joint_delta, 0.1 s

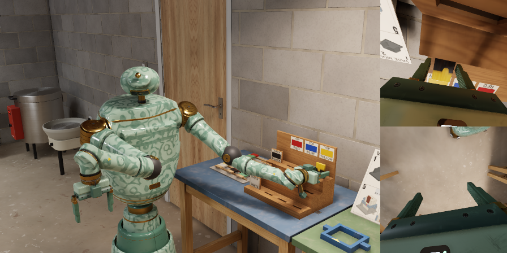R joints 79 -23 61 117 30 158 25, 407 -399 995, 0 0 -100, 0 100 0, 110. L joints 62 11 13 33 -64 -85 117, 618 596 940, 3 100 -10, -100 3 0, 60. Torso joints 291. Base. Camera 1594 -861 1663, -77 57 -29, 60 80 -3

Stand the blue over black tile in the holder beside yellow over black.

L498498501506501499497503 B500500500
